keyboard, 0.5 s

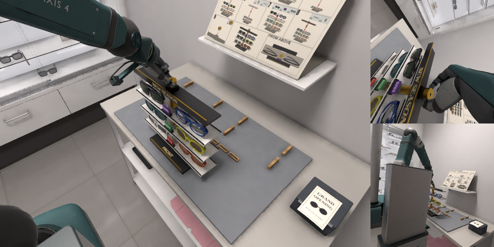R -59 369 547, 55 83 8, -23 6 97, 18, tips 15 24 124, 16 70 126, 6 43 74. Base. Camera 712, -2 71 70, 100 3 0

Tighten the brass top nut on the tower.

> k1 q1 l1 x18 thumb 1 10 -2 index 1 -11 -3 middle 0 0 -3
